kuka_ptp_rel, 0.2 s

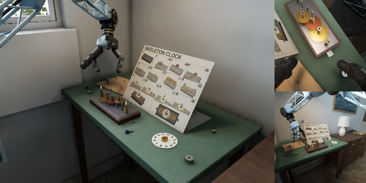R joints -7 53 11 63 -19 93 -112, 786 103 153, -40 -29 -87, -64 76 4, 82, tips 0 -60 176, 30 121 160, 0 45 175, -30 125 157. Torso joints 459. Base. Camera 19 -659 494, 74 54 -40, 59 -80 0

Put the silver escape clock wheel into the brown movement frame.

PTP_REL {A1 -0.08, A2 1.74, A3 0.13, A4 -4.11, A5 3.08, A6 0.29, A7 4.42}
GRIP(64.2)
SET_thumb({thumb_x 0.0, thumb_y 5.0, thumb_z 0.0})
SET_middle({middle_x 0.0, middle_y -6.2, middle_z -10.7})
